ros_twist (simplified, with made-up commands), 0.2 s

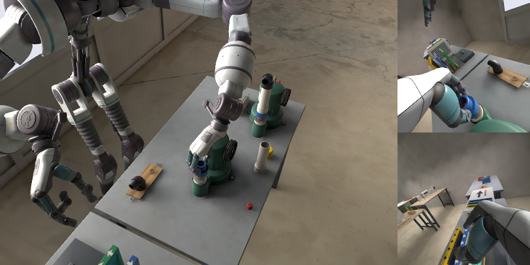R 663 -498 418, 74 21 -64, 26 -96 -1, 35, tips 21 20 153, 22 96 155, 9 55 93. L 672 -28 173, 0 0 -100, 2 100 0, 32, tips 21 -31 153, 34 -84 154, 9 -84 154. Base. Camera 1171 -657 1125, -45 55 -70, 77 64 1

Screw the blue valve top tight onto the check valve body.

right_twist: {linear: {x: 0.000, y: 0.000, z: 0.000}, angular: {x: 0.00, y: 0.00, z: 0.00}}
right_gripper: {position: 0.035}
right_thumb: {thumb_x: 0.000, thumb_y: 0.000, thumb_z: 0.000}
right_index: {index_x: 0.000, index_y: 0.000, index_z: 0.000}
right_middle: {middle_x: 0.000, middle_y: 0.000, middle_z: 0.000}
left_twist: {linear: {x: 0.000, y: -0.002, z: 0.001}, angular: {x: 0.00, y: -0.03, z: -1.44}}
left_gripper: {position: 0.017}
left_thumb: {thumb_x: 0.000, thumb_y: 0.000, thumb_z: 0.000}
left_index: {index_x: 0.000, index_y: 0.000, index_z: 0.000}
left_middle: {middle_x: 0.000, middle_y: 0.000, middle_z: 0.000}
cmd_vel: {linear: {x: 0.000, y: 0.000}, angular: {z: 0.00}}
